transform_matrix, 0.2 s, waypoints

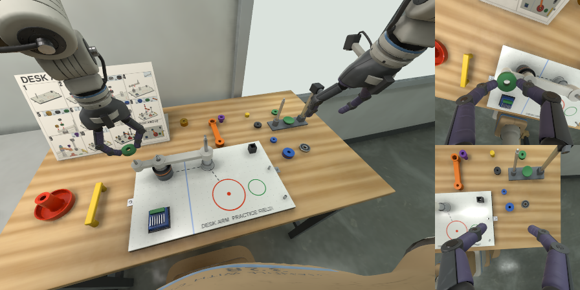R 359 -357 1078, 29 -2 -96, -7 -100 0, 74, tips 0 -46 146, 0 45 147. L 433 160 985, 1 0 -100, 35 -94 0, 32, tips 0 24 146, 0 -25 146. Base. Head -13 49. Camera 101 -19 1322, 64 -14 -75, -22 -98 0
right matrix: 0.953 -0.073 0.293 0.359 -0.069 -0.997 -0.024 -0.357 0.294 0.003 -0.956 1.078; gripper: 0.074; thumb: 0.000 -0.046 0.146; index: 0.000 0.045 0.147
left matrix: 0.937 0.349 0.006 0.433 0.349 -0.937 0.001 0.160 0.006 0.001 -1.000 0.985; gripper: 0.032; thumb: 0.000 0.024 0.146; index: 0.000 -0.025 0.146
base: 0.000 0.000 0.000
head: -0.222 0.849

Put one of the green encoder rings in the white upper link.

right matrix: 0.953 -0.073 0.294 0.359 -0.069 -0.997 -0.023 -0.357 0.294 0.002 -0.956 1.078; gripper: 0.075; thumb: 0.000 -0.045 0.146
left matrix: 0.937 0.349 -0.002 0.411 0.349 -0.937 -0.003 0.116 -0.003 0.002 -1.000 0.982; gripper: 0.017; thumb: 0.000 0.015 0.144; index: 0.000 -0.013 0.143
